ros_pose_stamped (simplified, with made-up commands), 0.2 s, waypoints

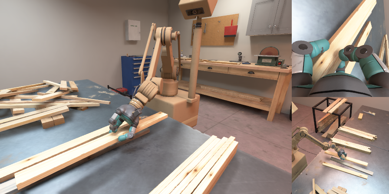R 702 348 90, 81 7 -59, 37 -84 41, 34, tips 0 -34 118, 7 4 106, -34 20 119. Camera 929 823 404, -59 -74 -32, -78 63 0
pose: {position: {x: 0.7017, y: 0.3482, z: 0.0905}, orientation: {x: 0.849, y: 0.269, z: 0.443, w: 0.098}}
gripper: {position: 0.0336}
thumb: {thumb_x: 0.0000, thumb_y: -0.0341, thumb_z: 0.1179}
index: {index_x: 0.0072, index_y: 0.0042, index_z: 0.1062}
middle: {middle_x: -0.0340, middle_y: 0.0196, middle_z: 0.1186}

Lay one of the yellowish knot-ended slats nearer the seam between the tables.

pose: {position: {x: 0.6567, y: 0.4356, z: 0.0905}, orientation: {x: 0.854, y: 0.254, z: 0.441, w: 0.106}}
gripper: {position: 0.0187}
thumb: {thumb_x: 0.0000, thumb_y: -0.0117, thumb_z: 0.1050}
index: {index_x: 0.0072, index_y: 0.0042, index_z: 0.1052}
middle: {middle_x: -0.0020, middle_y: 0.0026, middle_z: 0.0957}
